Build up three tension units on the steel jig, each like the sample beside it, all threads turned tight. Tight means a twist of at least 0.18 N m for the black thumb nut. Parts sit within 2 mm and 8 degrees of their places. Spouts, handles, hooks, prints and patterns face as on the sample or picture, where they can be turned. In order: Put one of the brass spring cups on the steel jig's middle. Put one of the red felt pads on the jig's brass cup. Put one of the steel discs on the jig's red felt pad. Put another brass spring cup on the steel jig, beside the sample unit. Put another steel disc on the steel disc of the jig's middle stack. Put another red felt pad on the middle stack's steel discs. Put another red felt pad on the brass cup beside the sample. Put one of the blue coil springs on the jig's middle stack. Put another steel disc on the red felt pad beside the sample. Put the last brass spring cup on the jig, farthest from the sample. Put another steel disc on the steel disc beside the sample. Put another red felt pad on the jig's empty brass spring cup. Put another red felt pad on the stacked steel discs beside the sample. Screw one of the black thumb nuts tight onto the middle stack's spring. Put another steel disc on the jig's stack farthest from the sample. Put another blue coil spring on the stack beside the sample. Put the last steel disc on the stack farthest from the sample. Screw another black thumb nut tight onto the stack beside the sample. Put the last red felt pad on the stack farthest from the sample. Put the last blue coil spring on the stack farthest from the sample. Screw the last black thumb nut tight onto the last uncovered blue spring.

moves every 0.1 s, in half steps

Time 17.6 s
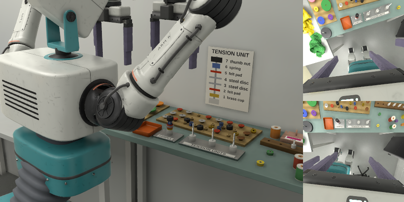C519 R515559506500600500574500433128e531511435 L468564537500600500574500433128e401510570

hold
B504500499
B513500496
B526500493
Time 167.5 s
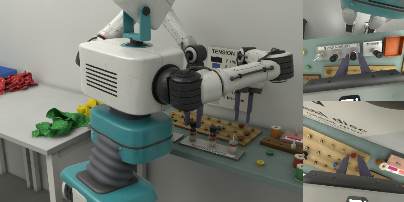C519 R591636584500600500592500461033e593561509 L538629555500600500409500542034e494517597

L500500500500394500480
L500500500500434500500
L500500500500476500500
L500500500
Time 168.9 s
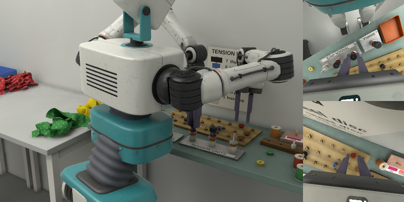C519 R591636584500600500592500461033e593561509 L538629555501600500450500587024e495522603

L498500500500616500500e509536533
L498500500500616500500
L498500500500616500500
L498500501500616500500
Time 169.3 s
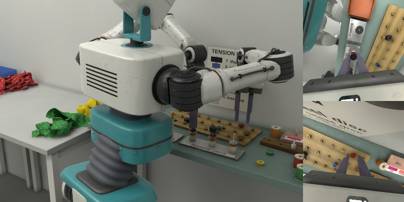C519 R591636584500600500592500461033e593561509 L538629555500600500535500594024e497531610

L498500501500616500500e507532520
L498500501502616500500
L498500501502616500500
L498500501500616500500
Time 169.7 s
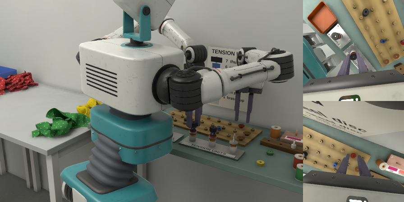C519 R591636584500600500592500461033e593561509 L538629555500600500594500533024e499538615

L498500501500616500500
L498500501500616500500e504524509
L498500501500616500500
L498500501500616498500
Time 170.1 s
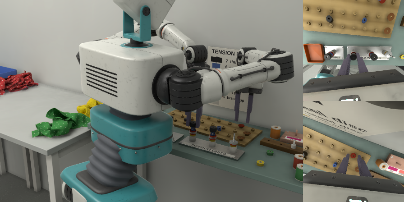C519 R591636584500600500592500461033e593562509 L538629555500600500586500448024e500544617

L498500501500616498500
L498500501500612500500e502520507
L498500501500596500500
L498500501500578500500
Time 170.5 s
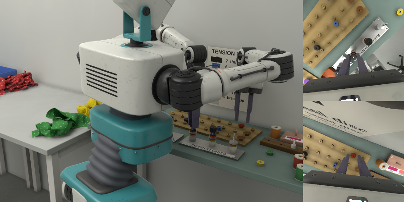C519 R591636584500600500592500461033e593561509 L538629555500600500523500403025e500549619

L498500501500570500500
L500500502500564500500
L500500502500558500500
L500500500500548500500
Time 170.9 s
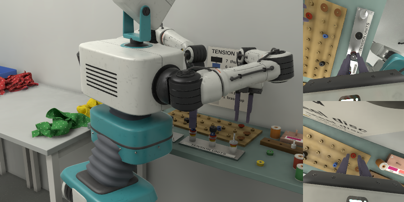C519 R591636584500600500592500461033e593561509 L538629555500600500475500403025e501552620

L500500500500528500500
hold
hold
R500508500 L500500500500502498535
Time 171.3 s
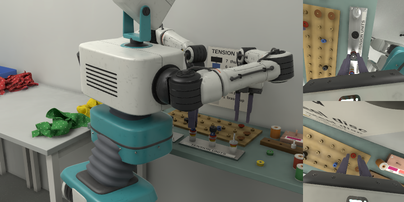C519 R591636584500600500592500461033e593561509 L538629555500600500464500407025e501553620

R500516500
R498522500
R498522500 L500498500
R500518500 L500488500
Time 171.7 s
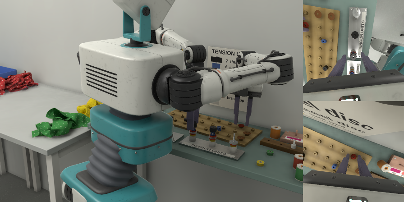C519 R591640584500600500592500461033e593564509 L538629555500600500463500407060e501553620

R502510500500500500485 L500476502e494480499
L493464511500498500500
L483458521500494502500
L466458539500486502500
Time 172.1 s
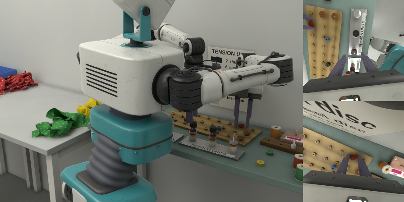C519 R591642584500600500592500461033e593564510 L536622557500600500465500406060e498548622

L451464558500478500500
L445470567500476500500
L444476569500476502500
R500500500500500500493 L444480569501476502500e417492546
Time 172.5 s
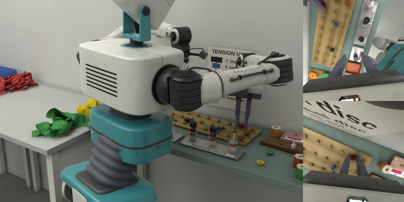C519 R591642584500600500592500461023e593564510 L525615571501600499482500402060e482546633

R500496500500500500504 L442484570502476500500e410494542
R499486498 L442488570502476500500e404502539
R497472495 L442488570500476502500e402508532
R491456477 L442490570500476502500
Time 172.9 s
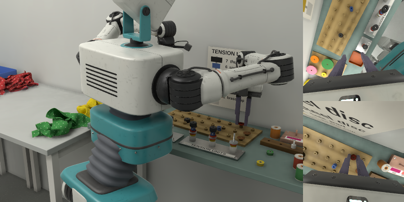C519 R591639584500600500592500461023e594563509 L512612586501600500501500400060e460546642

R484446455 L444492569501476502500
R475450434e514464440 L448496564501478502500
R470458421 L453498557502480500500
R467466414 L465500543502484500500
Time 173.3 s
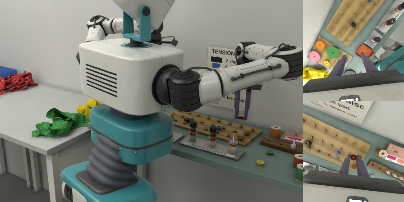C519 R586628571501600501592500461023e597556496 L500611601501600500518500402060e439552645

R466472412 L477500529501490502500
R466478410 L485502519500494502500
R466482410 L491502512
R467486414e497490427
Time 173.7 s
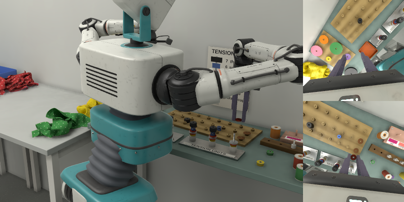C519 R579622551501600501592500461023e599554478 L496611605500600499523499403060e432554645

R470492421
R474498436
R482500455
R491502471
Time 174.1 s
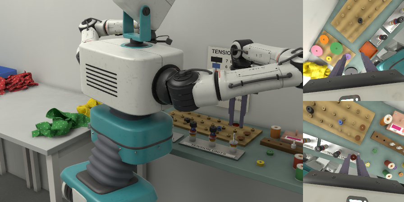C519 R573621537500600501592500461023e597553466 L496611605500600500523500403060e432554645

R494502484
R498502493
hold
R500500500
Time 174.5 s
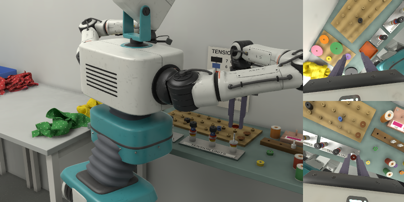C519 R572622535500600500592500461023e597554464 L496611605500600500523500403060e433554645

hold
R498500500
R496508493
R495514486
R495516486
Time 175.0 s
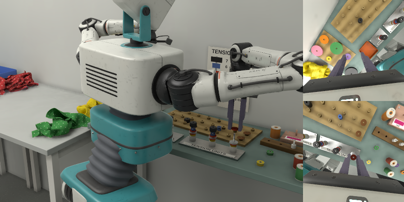C519 R572624533500600501592500462023e597555462 L496611605500600500523500403060e433554645

R498516491
R499516496
R500516500
R500522502
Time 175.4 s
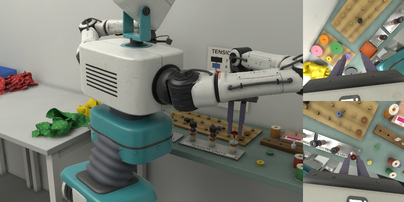C519 R571627532500600500592500461023e597556462 L496611605500600500523500403060e433554645

R500528500
R500530500
R500530500500500500510
R500520500
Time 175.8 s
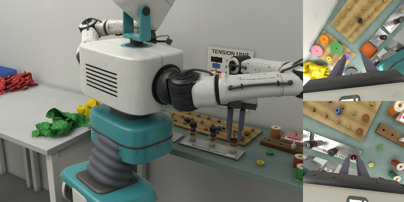C519 R571634532500600500592500461023e598559462 L496611605500600500523500403060e433554645

hold
hold
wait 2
R500496500
R500482500
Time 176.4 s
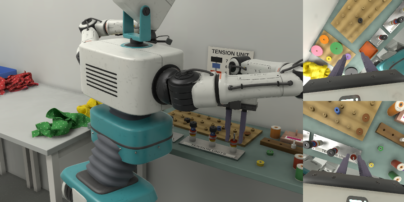C519 R571634532500600500592500461033e598560462 L496611605500600500523500403060e433554645

R500466502e496478501
R499460514
R496464532500502500493
R495484565500506500500
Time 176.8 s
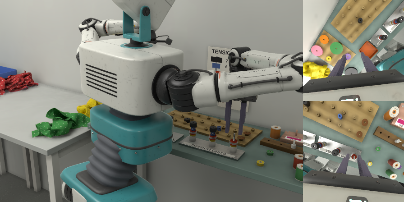C519 R571626536500600500592500461033e598555465 L496611605500600500523500403060e433554645

R494504593498512500500
R491520605500514500500
R491526607502514500500
R491530605502514500500e488506602
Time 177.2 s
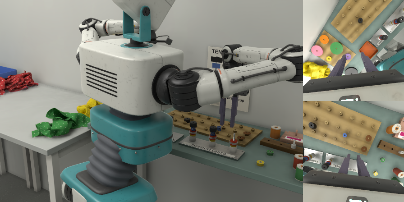C519 R569629557500600499588500452026e598555488 L496611605500600500523500403060e433554645

R492532601502512500500
R493530583502510499500
R496524561502508499500
R499514539502506499500
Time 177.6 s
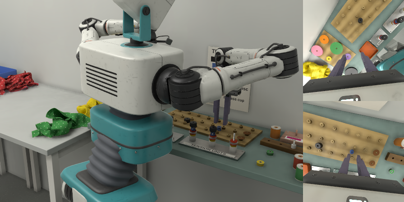C519 R568635575500600499584500445026e594557506 L496611605500600500523500403060e433554645

R499508520
R500504508
R501502502
hold
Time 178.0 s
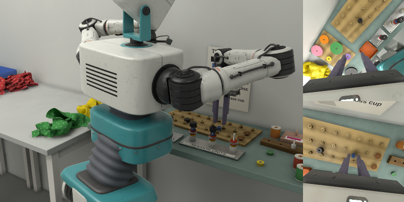C519 R568636578500600500583500444026e593558508 L496611605500600500523500403060e433554645

hold
R500510500
R500520500
R500528500
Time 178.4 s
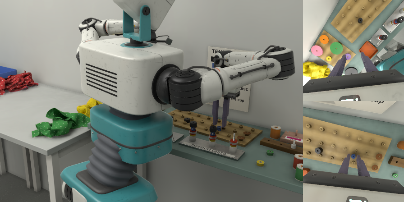C519 R568639578500600500583500445026e593559509 L496611605500600500523500403060e433554645

R500528500
R498520500
R500512500
hold
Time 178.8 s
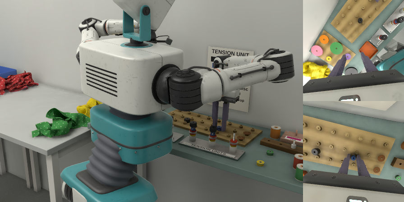C519 R567643578500600500583500445026e593561509 L496611605500600500523500403060e433554645

hold
R500500500500502500484
hold
hold
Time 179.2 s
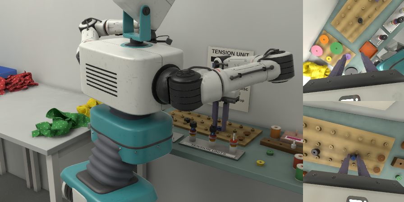C519 R567643578500600500583500444026e593562509 L496611605500600500523500403060e433554645

hold
hold
hold
R500500500500500500493
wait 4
R500498500
R500494500
R500484500
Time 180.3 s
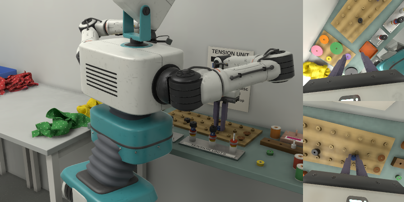C519 R567643578500600500583500444017e593561509 L496611605500600500523500403060e433554645

R501470496500498500500
R501450478500496500500
R504436456500494502500
R508438432500490502500e513464435
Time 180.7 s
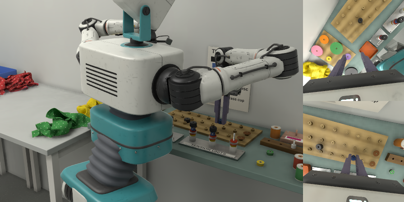C519 R568632573500600501584500446017e595556503 L496611606500600500523500403060e433554645

R508450416498488500500
R508460405498488500500
R509468401498488501500
R509478401498488501500
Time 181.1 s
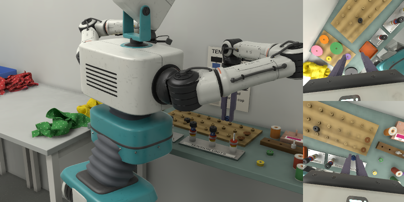C519 R570623553500600501589500454017e598552483 L496611605500600499523499403060e432554645

R510484408498488500500
R508492424498490500500
R505498444498494501500
R502502466498496501500
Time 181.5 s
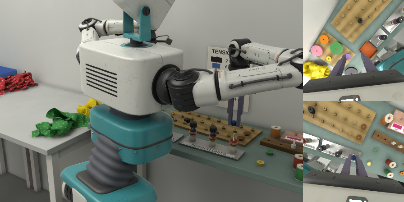C519 R572621537500600501592500460017e598554466 L496611605500600499523499403060e432554645

R503502480e495498485
hold
hold
R500500500
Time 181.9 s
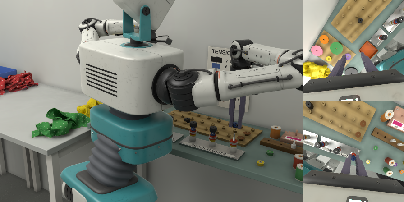C519 R572621534500600500592500461017e597554464 L496611605500600500523500403060e432554645

hold
R500502500
R497510495
R496516491
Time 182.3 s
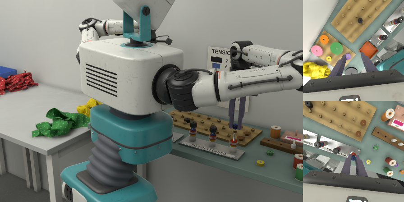C519 R572622533500600500592500461017e597554463 L496611605500600500523500403060e433554645

R496518491
R498516493
R500514498
R500516500
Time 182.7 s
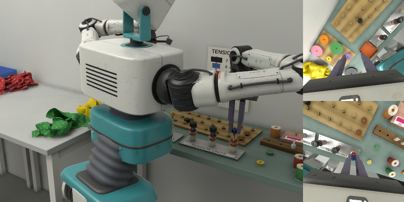C519 R571626532500600500592500461017e597556462 L496611605500600500523500403060e433554645

R500520500
R500524500
R500526500
R500526500500498498518
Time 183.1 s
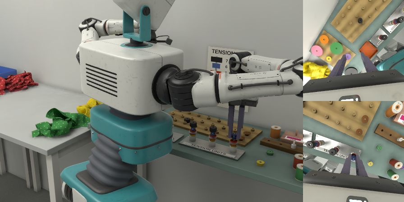C519 R571631532500600500592500461017e598558462 L496611605500600500523500403060e433554645

R500518500
R500506500500500500500
hold
hold
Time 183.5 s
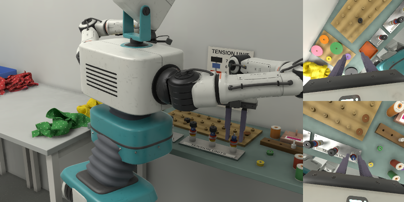C519 R571633532500600500592500462035e598559463 L496611605500600500523500403060e433554645

hold
R500496500
R500484500
R500470502
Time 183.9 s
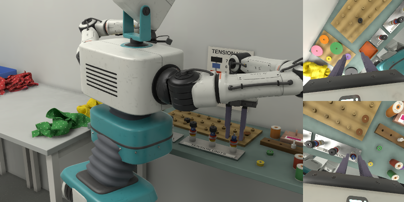C519 R571630532500600500592500462035e598559462 L496611605500600500523500403060e433554645

R493462513e499476512
R485460527e501470531
R473470553e503470564
R463486577
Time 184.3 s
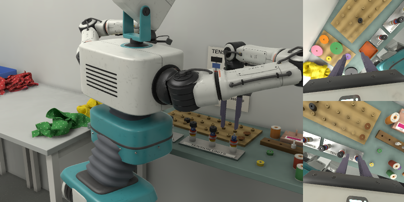C519 R567623541500600500592500462035e598553470 L496611605500600500523500403060e433554645

R456498588
R453506592
R453510592
R454516590e478498600
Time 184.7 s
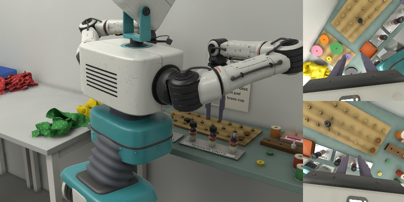C519 R557625561500600499592499462035e596551495 L496611605500600500523500403060e433554645

R456518590e471500596
R456520590e465506592
R456524590
R458524591
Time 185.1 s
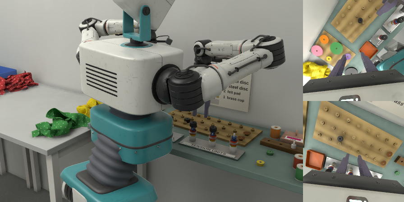C519 R547629581500600499592499462035e588552516 L496611605500600500523500403060e433554645

R459526587
R462528579
R471526563
R479518544
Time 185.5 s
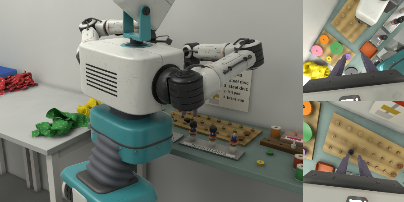C519 R539635596500600499592500462035e577557532 L496611606500600500523500403060e433554645

R490512526
R494508515
R498504508
hold
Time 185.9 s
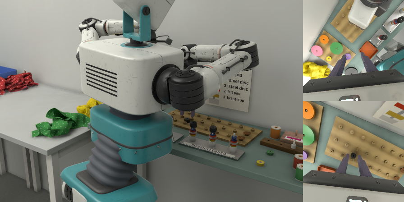C519 R537636599500600500592500462035e574559535 L496611605500600500523500403060e433554645

hold
hold
R500512500
R500522500
R500528500
